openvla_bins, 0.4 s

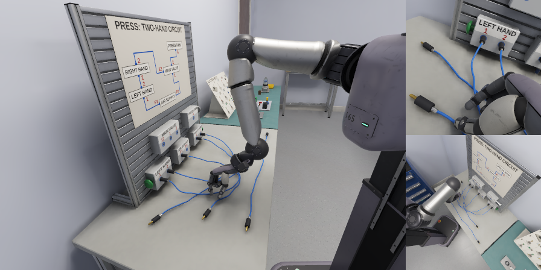R 42 195 609, -21 98 1, -83 -18 53, 6, tips 13 26 105, 13 53 105, 6 37 61, -8 34 53. Base. Camera 479, -8 -89 -44

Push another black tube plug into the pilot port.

122 130 115 120 114 125 42 128 128 128 128 128 128 128 128 129 128 128 128 128 128 128
